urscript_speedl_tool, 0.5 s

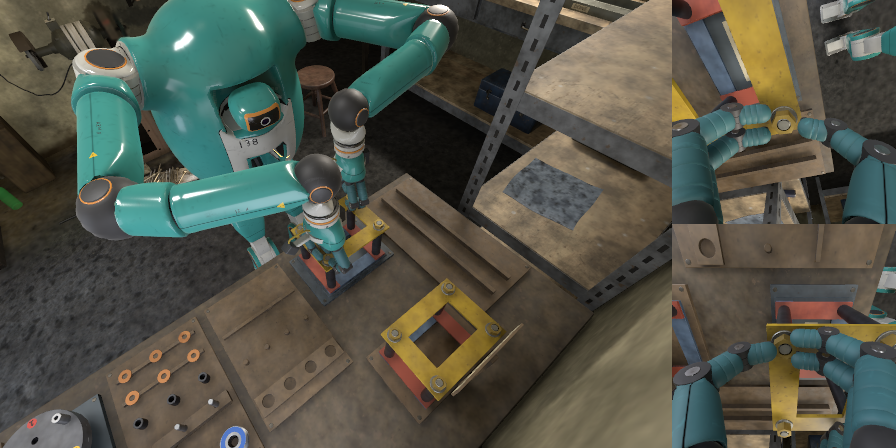R -42 575 340, 0 100 0, -65 0 76, 12, tips 0 -15 129, 12 13 130, -12 14 130. L 7 575 505, 0 100 -1, -32 1 95, 23, tips 0 21 129, 12 -19 130, -12 -19 130. Base. Camera 705, -4 80 60, 100 5 0

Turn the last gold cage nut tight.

speedl(in_tool([0.001, -0.001, 0.000, 0.01, 0.00, 1.74]), a=5) # right
rq_move(255) # right
set_thumb([0.000, 0.002, -0.001]) # right
set_index([0.000, -0.004, -0.002]) # right
set_middle([0.000, -0.005, -0.001]) # right
speedl(in_tool([0.000, 0.000, -0.001, 0.00, 0.01, -2.16]), a=5) # left
rq_move(209) # left
set_thumb([0.000, 0.000, 0.000]) # left
set_index([0.000, 0.000, 0.000]) # left
set_middle([0.000, 0.000, 0.000]) # left
set_base([0.000, 0.000, 0.000])
